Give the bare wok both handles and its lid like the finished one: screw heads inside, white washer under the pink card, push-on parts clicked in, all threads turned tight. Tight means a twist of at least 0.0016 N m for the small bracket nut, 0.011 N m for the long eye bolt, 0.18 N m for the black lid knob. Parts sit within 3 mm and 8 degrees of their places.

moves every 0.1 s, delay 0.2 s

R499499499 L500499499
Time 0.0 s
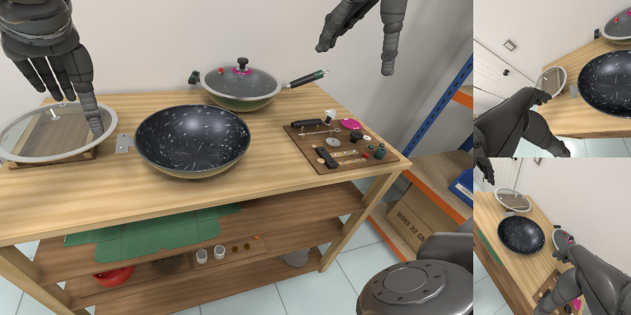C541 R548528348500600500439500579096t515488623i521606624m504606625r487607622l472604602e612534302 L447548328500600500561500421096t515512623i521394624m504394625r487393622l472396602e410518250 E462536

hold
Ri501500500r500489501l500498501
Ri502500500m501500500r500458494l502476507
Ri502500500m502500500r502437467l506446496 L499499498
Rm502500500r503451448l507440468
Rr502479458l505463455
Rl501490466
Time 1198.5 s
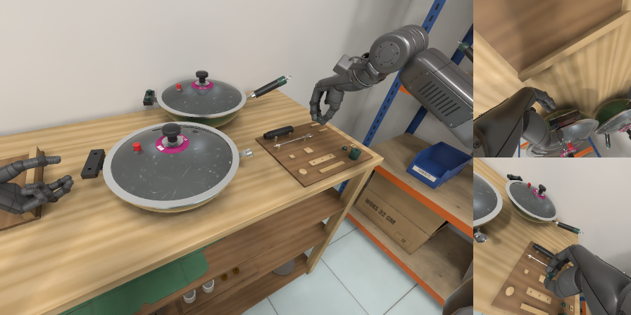C540 R561576384500600500457500590009t516535624i523559626m506559625r490542558l478541553e618558306 L416595341575500566500400500044t515483624i524424626m506423626r490459566l478461560e387584232 E470533

R452490482499492500500t500505499m500498500
R452490485500492501500i500497499m500499500r500499501
R451491485500492501500l501499501
R452490485500493500500m500498499
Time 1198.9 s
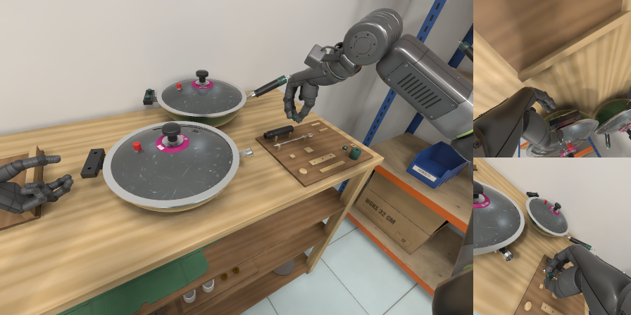C540 R539570376500600500450500587010t516535625i523559626m506559625r490542558l478541553e608554309 L411593345577500563500400500044t515483624i524424626m506423626r490459566l478461560e380583236 E470533

R450490485500493500500i499497499r500500501e473491521
R451491485500492500500e471490520
R451491485500492501500
R451492485500492501500
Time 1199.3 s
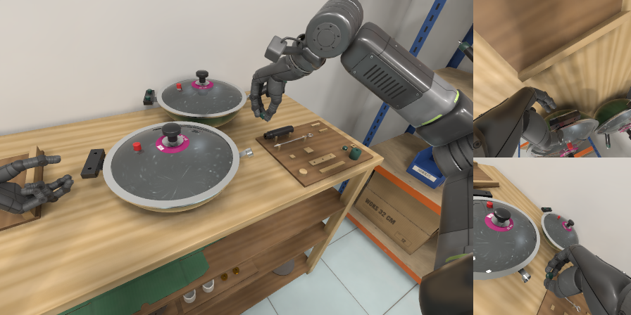C540 R518567371500600500441500581010t515535625i524559625m506559625r490541560l479540554e598552318 L411593344577500563500400500044t515483624i524424626m506423626r490459566l478461560e380583236 E470533

R451491486500492500500
R451492486500492500500
R451494488500492500500
R450497490500492501500
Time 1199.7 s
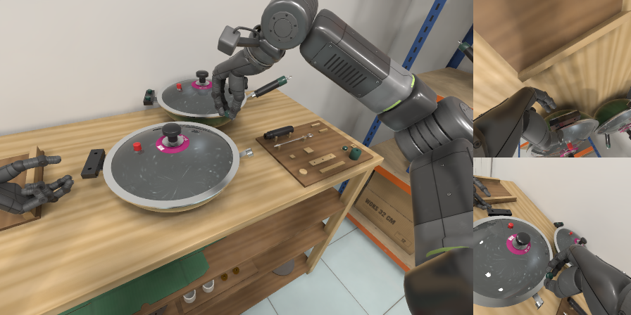C540 R497564366500600500432500573010t515535625i524559625m506559625r490542560l479540554e584550327 L411593344577500563500400500044t515483624i524424626m506423626r490459566l478461560e380583236 E470533

R450500491500492501500e461493510
R450501492501491500500
R450501493501491500500
R450502494500491501500
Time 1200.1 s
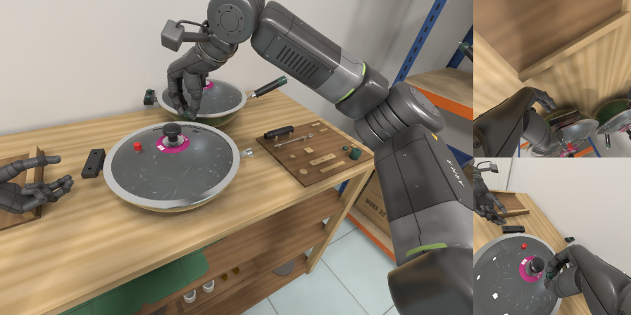C540 R476564362500600499424500565010t515535625i524559625m506559625r490542560l479540554e568547332 L412593344577500563500400500044t515483624i524424626m506423626r490459566l478461560e380583236 E470533

R451505495500492501500
R452507495501493501500
R453511496501494500500t501506498i499496499
R453515497500495500500t501507498r500500499
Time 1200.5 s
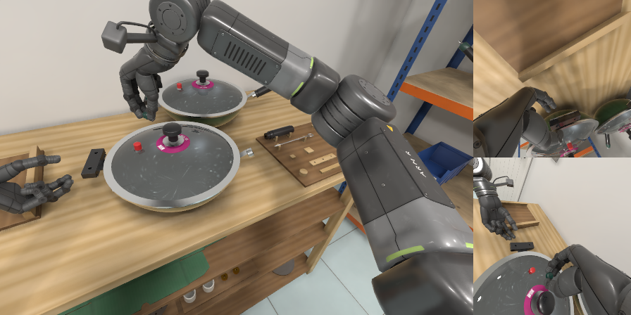C540 R455565361500600499416500555010t515535625i524559625m506559625r490542560l479540554e550546335 L412593344577500563500400500044t515483624i524424626m506423626r490459566l478461560e380583236 E470533

R454518499500496501500l500501499e459503493
R457518499501496501500
R462517499501496501500r499501499
R469518499500497500500i499495498
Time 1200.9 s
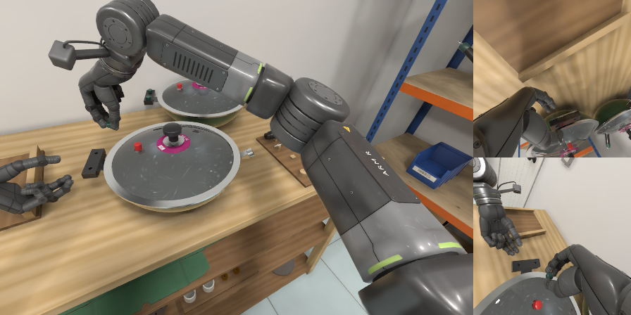C540 R435572360500600499413501548009t515535625i523559626m506559625r490542559l479541554e532548333 L412593344577500563500400500044t515483624i524424626m506423626r490459566l478461560e381583236 E470533

R480520500
R491522500t501505499i500497499m500499500
R499519500501500501500r500499501
R501514499l500499501
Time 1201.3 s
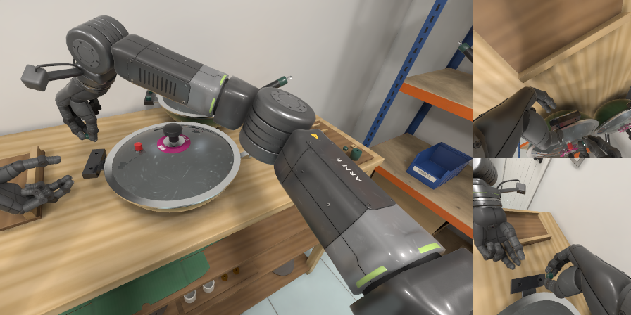C540 R423582361501600499411501545009t515535625i524558625m506560625r490542559l478541553e519552330 L412594344577500563500400500044t515483624i524424626m506423626r490459566l478461560e381583236 E470533

R502509499m500498499
R502506499
R502503500
R501500500
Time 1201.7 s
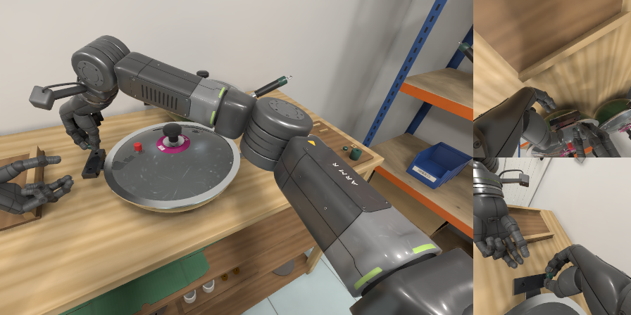C540 R423587360500600500411500545010t515535625i524559625m506560626r490541560l478540554e519555330 L412593344577500563500400500044t515483624i524424626m506423626r490459566l478461560e381583236 E470533

hold
hold
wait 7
R503499500
hold
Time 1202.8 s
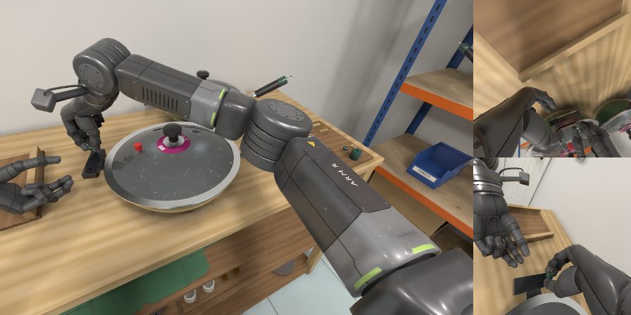C540 R423588361500600500411500545010t516535625i524559625m506560626r490541560l478540554e519555330 L412594344577500563500400500044t515483624i524424626m506423626r490459566l478461560e381583236 E470533

R503499500
R502499500
hold
hold
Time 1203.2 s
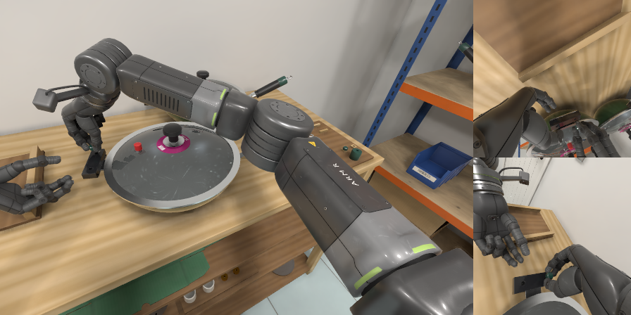C540 R423588361500600500411500545010t516535625i524559625m506560626r490541560l478540554e520555331 L412593344577500563500400500044t515483624i524424626m506423626r490459566l478461560e381583236 E470533

R502501500
R503504501
R503506501
R502505500
R501503499
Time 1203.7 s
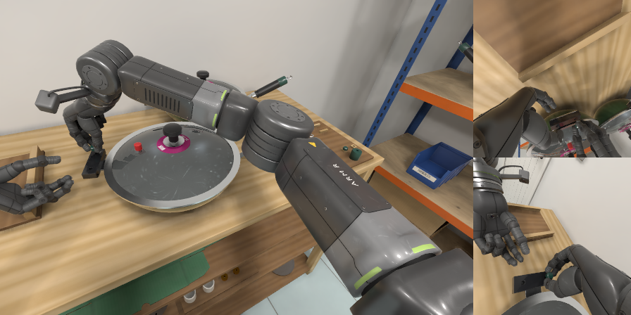C540 R424589361500600500411500545010t516535625i524559625m506560626r490541560l478540554e520556331 L412593344577500563500400500044t515483624i524424626m506423626r490459566l478461560e381583236 E470533

hold
hold
hold
hold
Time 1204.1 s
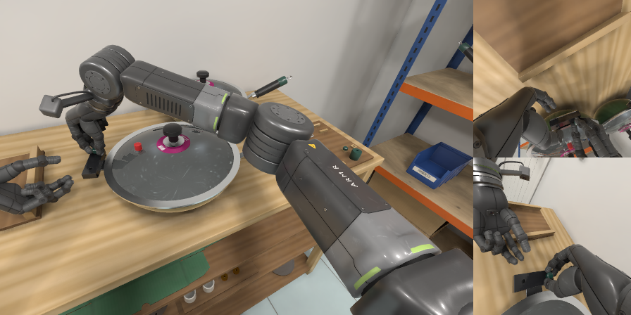C540 R424590361500600500411500545009t515535625i524559625m506560626r490541560l478540554e521557331 L412593344577500563500400500044t515483624i524424626m506423626r490459566l478461560e381583236 E470533

Rt501503499i499498499m500499500
Rt500501500i500499500m500499500
Rt500499500i500501500m500501500
Rt500498500i500502500m500502500
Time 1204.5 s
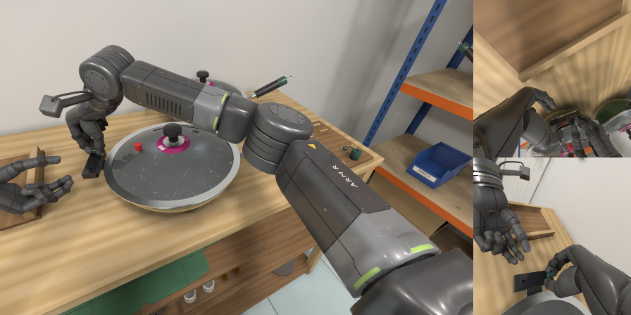C540 R424590361500600500411500545010t515535625i524559625m506560626r490541560l478540554e520557331 L412594344577500563500400500044t515483624i524424626m506423626r490459566l478461560e381583236 E470533

Rt500497500i500502500m500503500
Rt500496500i500503500m500503500
Rt500490500i500507500m500508500r500500502l500500502
Rt500488500i500508500m500508500r500498503
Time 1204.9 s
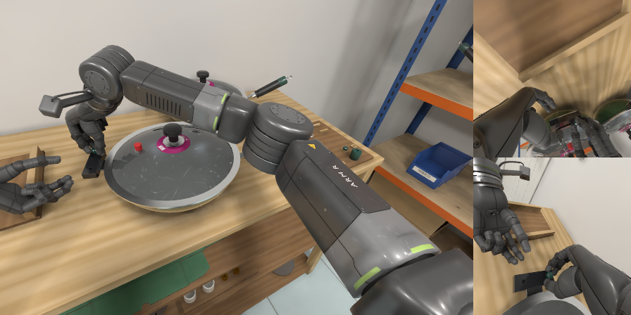C540 R424590361500600500411500545013t515534625i524561626m506562626r490541560l478540554e520557331 L412594344577500563500400500044t515483624i524424626m506423626r490459566l478461560e381583236 E470533

Rt500492500m500507500r500498503
Rt500498500m500505500r500499503l501500502
Rt500501500
Rt500502500m500501500r500500502
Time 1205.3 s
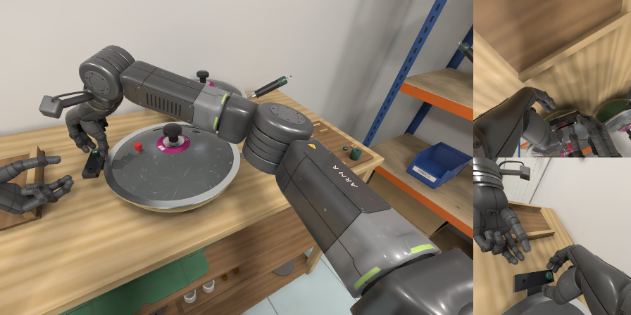C540 R424591361500600500411500545032t515523625i524569626m506570625r490539563l478540556e520557331 L412593344577500563500400500044t515483624i524424626m506423626r490459566l478461560e381583236 E470533

Rm500499500r500501502l500500501
Rm500498500l500500501
Rm500498500
Rm500498500
Rl501499501
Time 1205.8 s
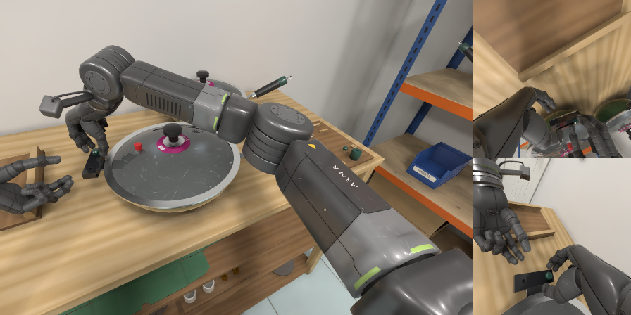C540 R424591361500600500411500545031t515525625i524570626m506571625r490540566l478540558e521557331 L412594344577500563500400500044t515483624i524424626m506423626r490459566l478461560e381583236 E470533

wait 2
R501494499m500501500
R501486499
R501474499m500499500
R503463499m500499500
R512456498500503500500e504476500
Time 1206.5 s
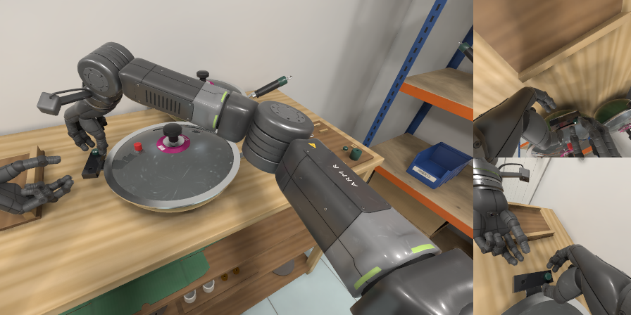C540 R424588361500600500411500545031t515525625i524570626m506570625r490540566l479539559e520556331 L412594344577500563500400500044t515483624i524424626m506423626r490459566l478461560e381583236 E470533

R523457495500506500500e518475503
R540468492500511500500
R552480488500515500500
R558489488500516500500
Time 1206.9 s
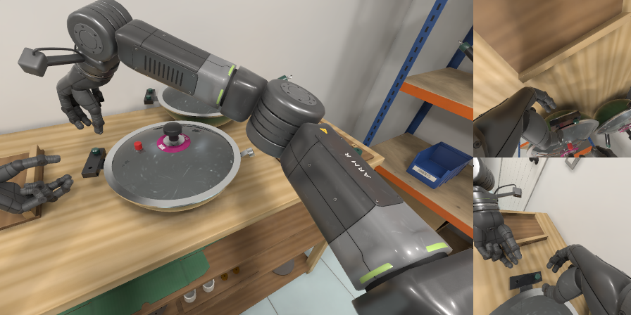C540 R430570360500600500414500550030t515525625i524570626m506569625r490540566l479539559e528545332 L412593344577500563500400500044t515483624i524424626m506423626r490459566l478461560e381582236 E470533

R559490488499517500500
R559491490499517500500
R559493493499518499500
R559496500499519499500e544496497
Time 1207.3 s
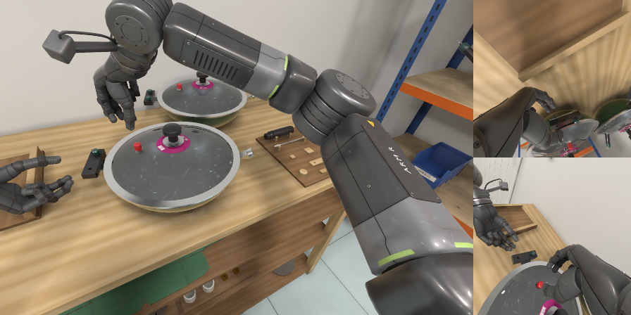C540 R453566355499600500428499569030t515525625i524570626m506569625r490540566l479539559e548544335 L412593344577500563500400500044t515483624i524424626m506423626r490459566l478461560e380583236 E470533

R559498506500520499500
R559500510500521499500
R558501512499521500500
R558501513499521500500
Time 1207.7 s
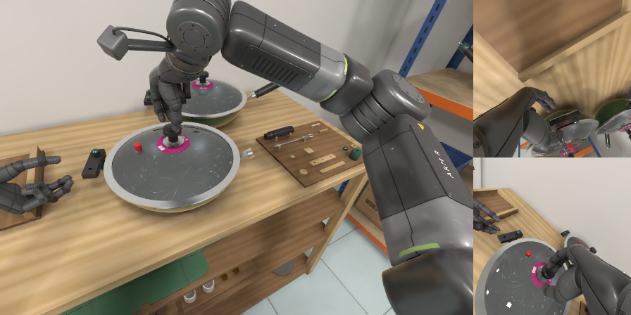C540 R477564355500600501450499586030t515525625i524570626m506569625r490540566l479539559e567544332 L412593344577500563500400500044t515483624i524424626m506423626r490459566l478461560e380583236 E470533

R559501513500521499500e537504488
R557501513500521499500e536502486
R556503514500521499500
R555506517500520499500 L500499503500502500500
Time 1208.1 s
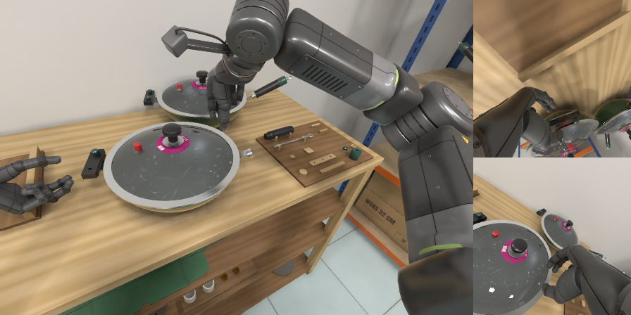C540 R499565359499600500475500597030t515525625i524570626m506569625r490540566l479539559e579545328 L412594344577500563500400500044t515483624i524424626m506423626r490459566l478461560e380583236 E470533

R553509520500519499500 L500500507500504500500
R552512524500519500500 L501500513500506500500
R551513524500518500500 L501501516500507500500
R551513524500518500500 L501501518500508500500
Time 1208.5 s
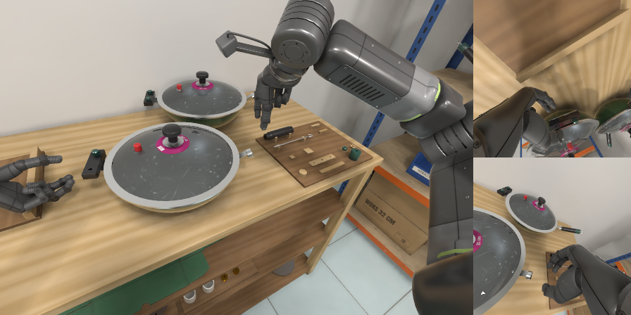C540 R522568367500600500504500600030t515525625i524570626m506569625r490540566l479539559e592548322 L411594346579500561500400500044t515483624i524424626m506423626r490459566l478461560e381582239 E470533

R551513524500518499500 L501500517500507500500
R551513524500519499500 L501499514500506500500
R550513524500519500500 L500500509500504500500
R550513524501519500500e511502491 L500500504
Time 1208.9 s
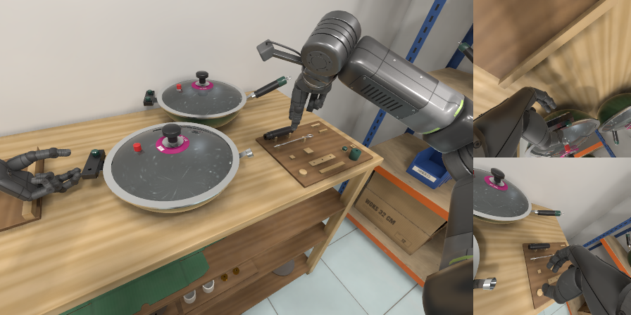C540 R544574377500600500530501595030t515525625i524570626m506569625r490540566l479539559e601553316 L412595353585500552500400500044t515483624i524424626m506423626r490459566l478461560e388579251 E470533

R550513524501518499500 L500499500501501501500
R550512524501518499500
R550513524500518500500 L499498498500500500500
R549513523500518500500
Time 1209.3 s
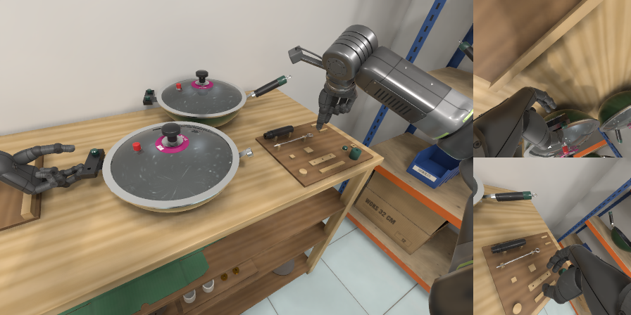C540 R568581388500600500552500585030t515525625i524570626m506569625r490540566l479539559e611555314 L416596352586500551500400500044t515483624i524424626m506423626r490459566l478461560e398578251 E470533

R549514523501518499500
R544515521501516499500 L500499499
R538519518501514499500
R523525511501509500500
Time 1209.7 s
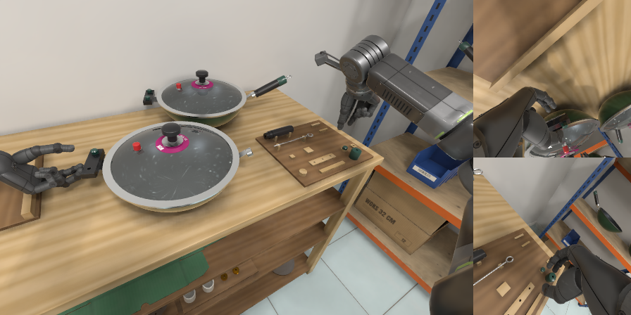C540 R590587398499600499573501569030t515525625i524570626m506569625r490540566l479539559e610556314 L416596352586500551500400500044t515483624i524424626m506423626r490459566l478461560e398578251 E470533

R510529505501504500500e498504503
R502524501e500501501
R500517499e500501501
R499508498500500500500e499504501
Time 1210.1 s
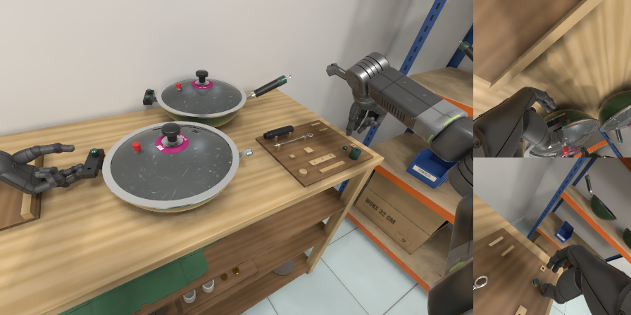C540 R601598404499600500582501558030t515525625i524570626m506569625r490540566l479539559e609558315 L416596352586500551500400500044t515483624i524424626m506423626r490459566l478461560e398577251 E470533

Re499502501
hold
R499498499
hold
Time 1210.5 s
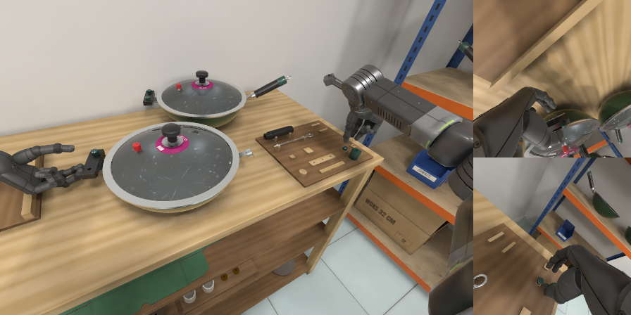C540 R601603404500600500582501558030t515525625i524570626m506569625r490540566l479539559e609559315 L416596352586500551500400500044t515483624i524424626m506423626r490459566l478461560e398578251 E470533

hold
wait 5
R498498498
hold
hold
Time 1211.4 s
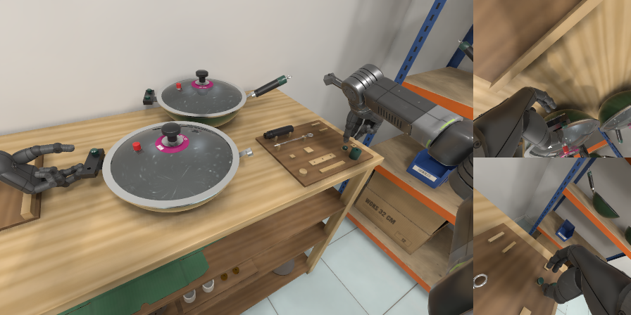C540 R601603404500600500582501558030t515525625i524570626m506569625r490540566l479539559e609559315 L416596352586500551500400500044t515483624i524424626m506423626r490459566l478461560e398578251 E470533

hold
L502499500i500501500m500502500
L505499501t501489499i500507499m500506499r500500499l500500499
L508499503t500498500i500503500m500502500r500501500l501500500
L509499504t500491499i500505499m500505499r500500499
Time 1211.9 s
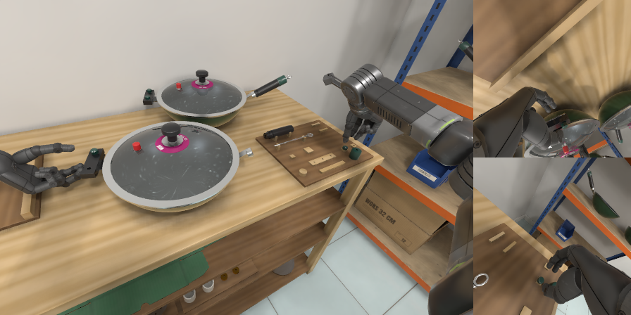C540 R600603404500600500582501558030t515525625i524570626m506569625r490540566l479539559e609559315 L417596352586500551500400500043t515482624i524424626m506424625r490459566l478461560e399578252 E470533

L510499505t499502500i500499500m500501500r499500500
L510498505
L511498505i500499500
L510499504
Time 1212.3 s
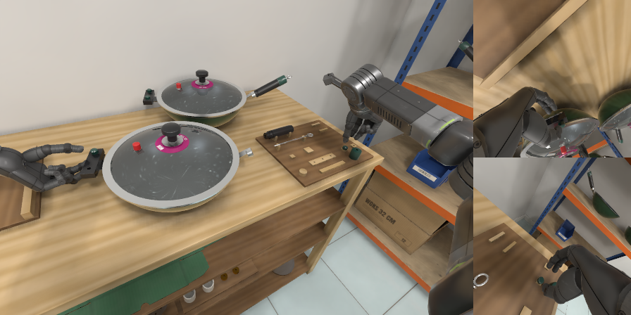C540 R601603404500600500582501558030t515525625i524570626m506569625r490540566l479539559e609559315 L420596354586500551500400500031t515475624i524429625m506429625r490460566l479461559e400578253 E470533

L508499503
L506499502r501500500
hold
hold
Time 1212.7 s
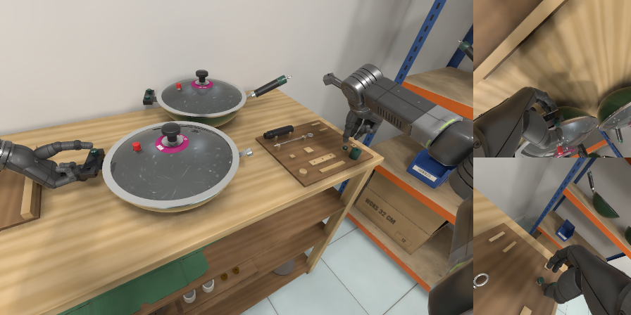C540 R600603404500600500582501558030t515525625i524570626m506569625r490540566l479539559e609559315 L424596357586500551500400500035t515479624i524428625m506428625r490460566l479461559e402578255 E470533

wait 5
Lt500496500i500504500m500504500
L500499499
Lt500496500i500504500m500504500
Lt500497500i500504500m500504500
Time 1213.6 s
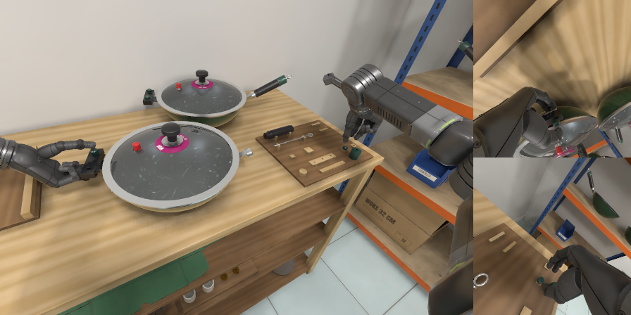C540 R600603404500600500582501558030t515525625i524570626m506569625r490540566l479539559e609559315 L425596357586500551500400500034t515478624i524429625m506429625r491460566l479461560e402578255 E470533

Lt500497500i500504500m500504500
Lt500497500i500499500m500499500
Lt501500500i500501500m500501500
Lt501489497i499506498m500507497r500500499l500500499
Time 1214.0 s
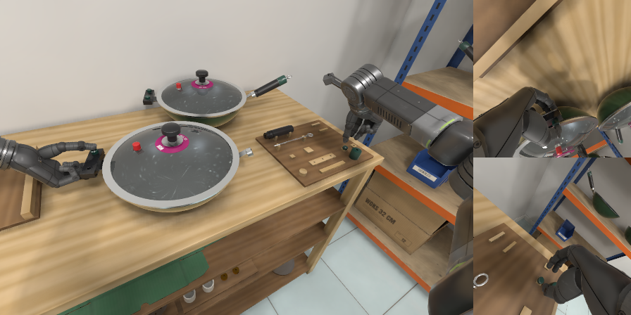C540 R600603404500600500582501558030t515525625i524570626m506569625r490540566l479539559e609559315 L425596357586500551500400500025t515474624i524433625m506433626r491460566l479461560e402578255 E470533

Lt503474491i498515496m500515494r500500497l500500497
Lt505460481i497522492m499522490
Lt505459479i497523491m499522489r500500497l501500497
L500498498t505458478i497524491m499523489r499500497l501500498
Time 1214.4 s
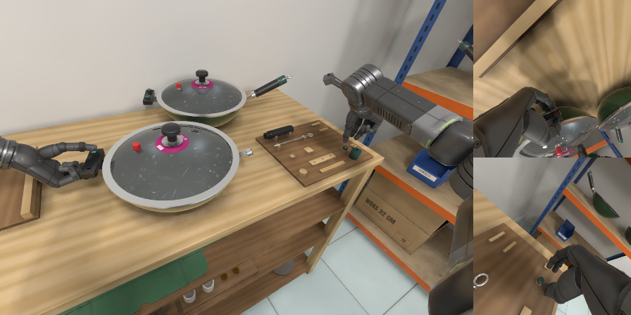C540 R601603404500600500582501558030t515525625i524570626m506569625r490540566l479539559e609559315 L425596357586500551500400500020t515470623i523435625m506435625r491460564l479461558e402578255 E470533

Ll500500498
Lt505459478r500500497l500500498
Ll500500498
Lr500499497l500499498
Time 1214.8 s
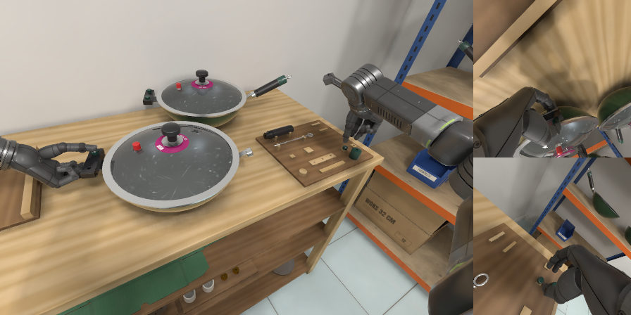C540 R600603404500600500582501558030t515525625i524570626m506569625r490540566l479539559e609559315 L426596357586500551500400501019t516470624i524435625m511435625r490460561l479461555e402578255 E470533

Lm494523489l500499498
Lr500499498
L500498499501500500500r500499499l500499499
Lr500499499l500499499
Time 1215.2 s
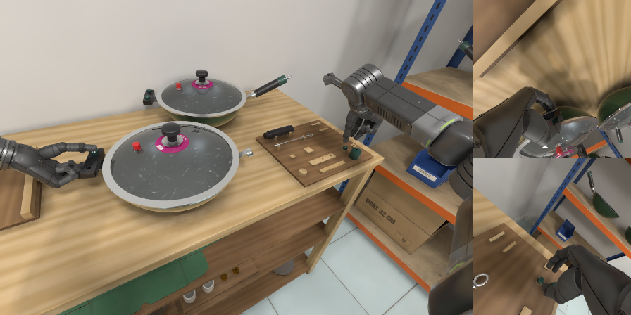C540 R600603404500600500582501558030t515525625i524570626m506569625r490540566l479539559e609559315 L425596357586500551500400501019t516470623i524435625m507435625r490459558l479460552e402578255 E470533

Lr499499499l500499499
Lr499499499
Lr500499499
hold
Lr500499500
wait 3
Li497524490
hold
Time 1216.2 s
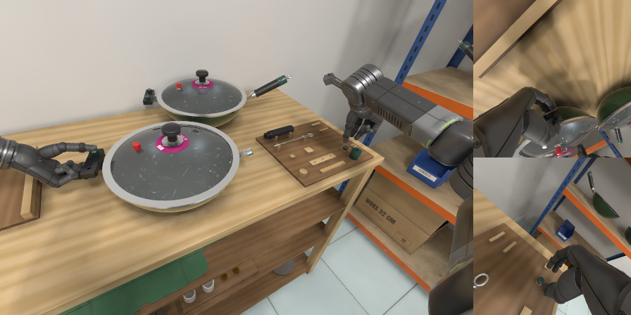C540 R601603404500600500582501558030t515525625i524570626m506569625r490540566l479539559e609559315 L426596357586500551500400500019t515470623i524435625m505435625r490457556l478458551e402578255 E470533

hold
hold
Lm500523489
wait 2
Li495523490
hold
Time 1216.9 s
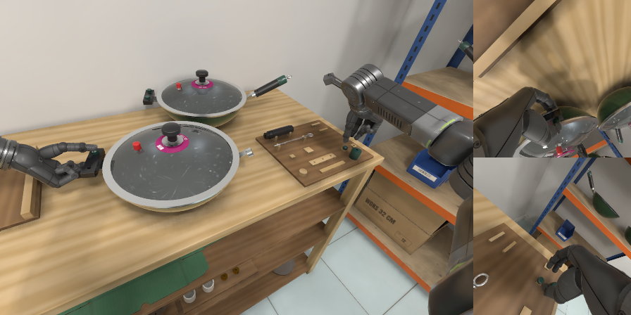C540 R601603404500600500582501558030t515525625i524570626m506569625r490540566l479539559e609559315 L426596357586500551500400500019t517470624i526435625m511435625r490457556l478458551e402578255 E470533

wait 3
Lm494523489
Lm494523488
hold
Lt505459478
hold
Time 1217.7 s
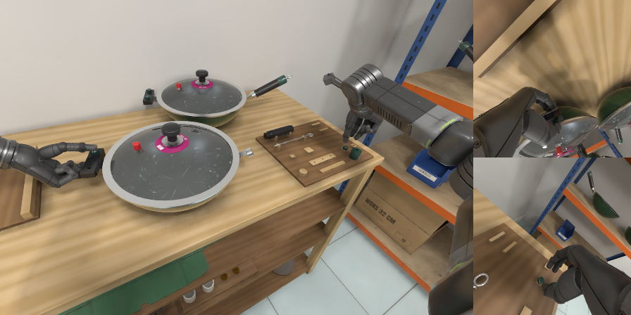C540 R601603404500600500582501558030t515525625i524570626m506569625r490540566l479539559e609559315 L426596357586500551500400500019t516470624i525435625m509435625r490457556l478458551e402578255 E470533

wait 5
Lm495524488
Li495523491
Lt506459478m498523489
Lm505521490
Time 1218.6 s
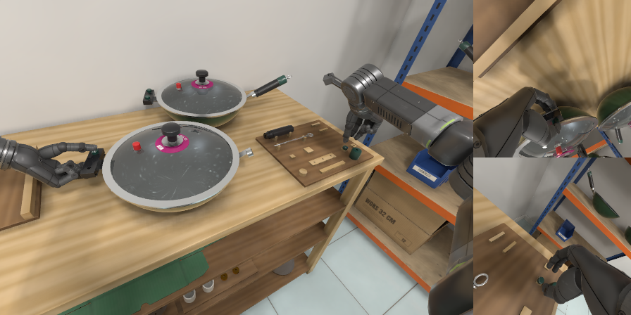C540 R600603404500600500582501558030t515525625i524570626m506569625r490540566l479539559e609559315 L425596357586500551500400500019t516470623i525435625m503435625r490457556l478458551e402578255 E470533

Li498524490
Lt506459478m501523489
Lt504459478i496524490m498523488
Li494523491m500523489
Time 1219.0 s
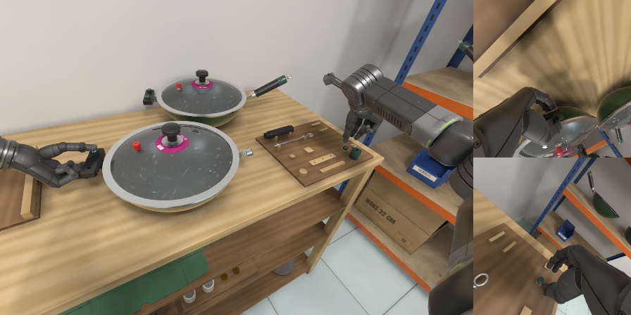C540 R601603404500600500582501558030t515525625i524570626m506569625r490540566l479539559e609559315 L426596357586500551500400500019t518470624i526435625m507435625r490457556l478458551e402578255 E470533

Lm504522490
Lt504459478i495523490m503522489
hold
Li495524490m499523488
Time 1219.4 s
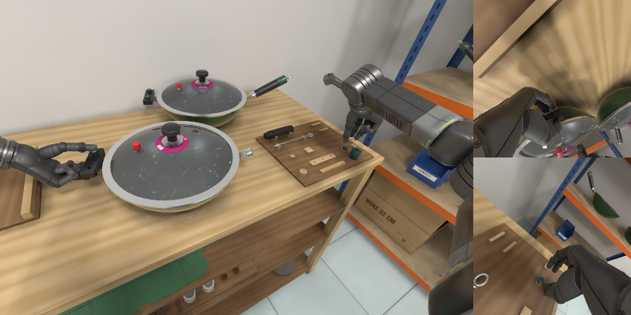C540 R601603404500600500582501558030t515525625i524570626m506569625r490540566l479539559e609559315 L426596357586500551500400500019t517469623i525435625m504435625r490457556l478458551e402578255 E470533

hold
hold
Lm507522489
hold
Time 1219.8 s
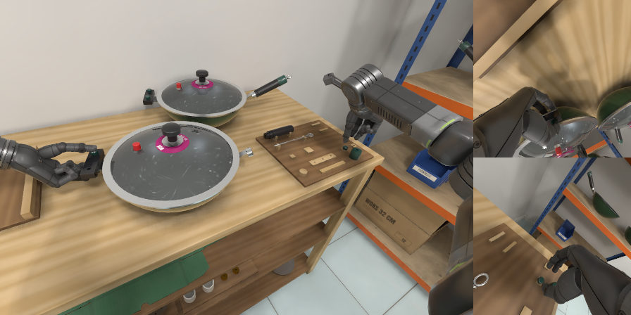C540 R601603404500600500582501558030t515525625i524570626m506569625r490540566l479539559e609559315 L425596357586500551500400500019t514470623i522435625m498436625r490457556l478458551e402578255 E470533

Lt505459479
Lt504459478
hold
hold
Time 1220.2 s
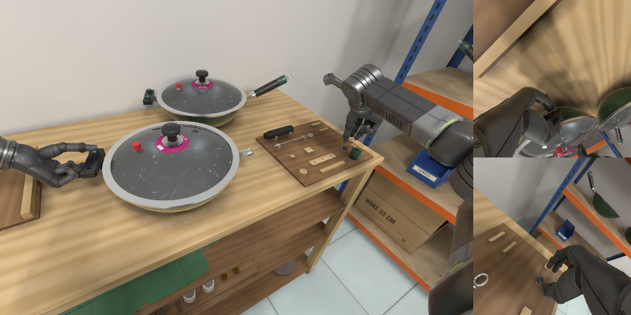C540 R601603404500600500582501558030t515525625i524570626m506569625r490540566l479539559e609559315 L426596357586500551500400500019t516470624i523435625m511435625r490457556l478458551e402578255 E470533

hold
Lm494523488
hold
hold
Lt504459478
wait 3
Lt505459478
Lm495524488
Li497523490
Lm498523488
Lm505521490
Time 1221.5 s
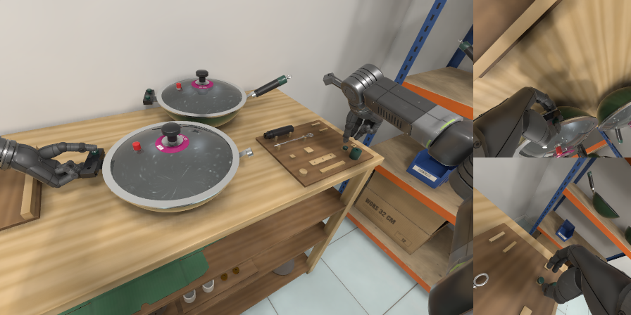C540 R601603404500600500582501558030t515525625i524570626m506569625r490540566l479539559e609559315 L425596357586500551500400500019t515470623i523435625m507435625r490457556l478458551e402578255 E470533

hold
Li499524490
Lt505459479m501522489
Li497523491m500523489
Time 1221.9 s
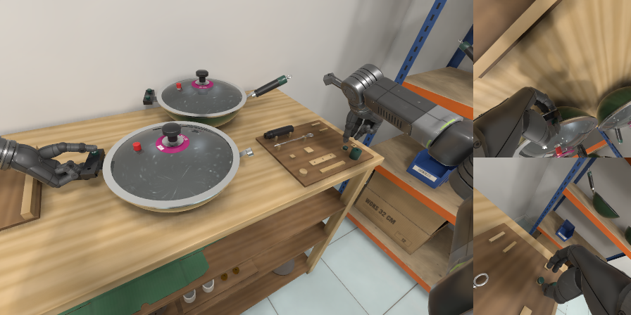C540 R601603404500600500582501558030t515525625i524570626m506569625r490540566l479539559e609559315 L426596357586500551500400500019t515470623i522435625m504435625r490457556l478458551e402578255 E470533

Li495522491m501522489
Lt504459478
Li496523491
hold
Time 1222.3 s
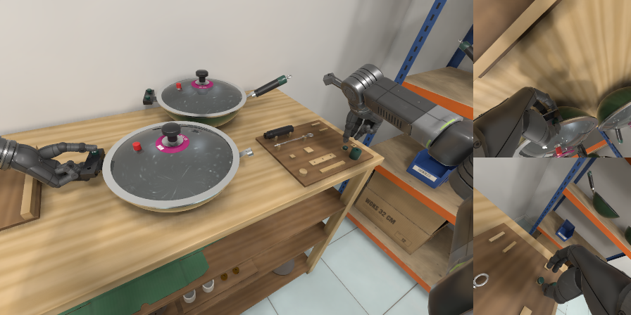C540 R601603404500600500582501558030t515525625i524570626m506569625r490540566l479539559e609559315 L426596357586500551500400500019t515470623i524436625m500435625r490457556l478458551e402578255 E470533

Lt503459479
Lt501476491i498514496m501513495
Lt500498500i500501500m500502500
Lt500501500i500499500m500499500
Lt500501500i500499500m500499500
Lt500501499i500499499m500499499
